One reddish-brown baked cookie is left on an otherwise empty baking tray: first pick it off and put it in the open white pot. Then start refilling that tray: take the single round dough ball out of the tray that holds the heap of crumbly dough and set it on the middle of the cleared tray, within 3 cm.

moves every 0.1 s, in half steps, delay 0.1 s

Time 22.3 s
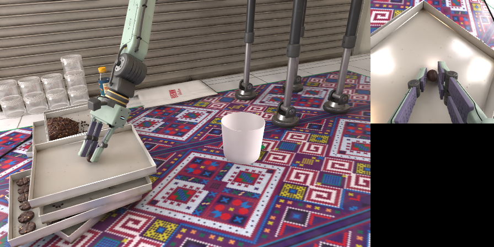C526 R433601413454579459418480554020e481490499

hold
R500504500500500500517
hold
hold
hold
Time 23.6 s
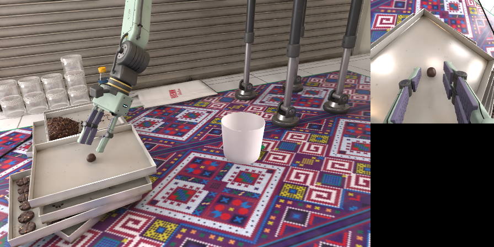C526 R436592416454579459418480554046e477486506

R539426535500500500510
R531444528
R520466518
hold
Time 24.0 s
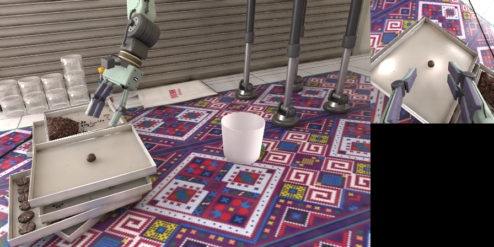C526 R444577422454579459418480554060e470477521

R502498503
R498500501
hold
hold
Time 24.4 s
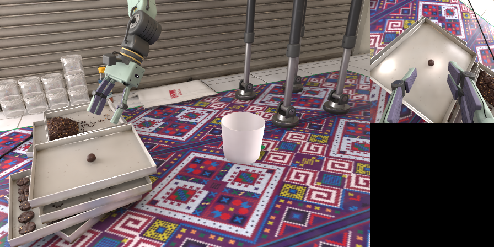C526 R444577423454579459418480554060e470476521

hold
hold
hold
hold
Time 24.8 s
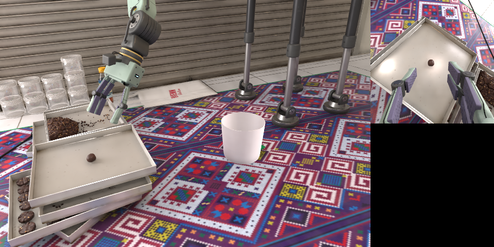C526 R444577423454579459418480554060e470476521

hold
hold
hold
hold
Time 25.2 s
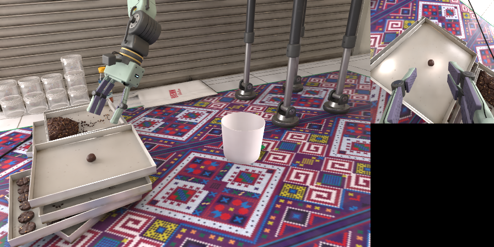C526 R444577423454579459418480554060e470476521

done
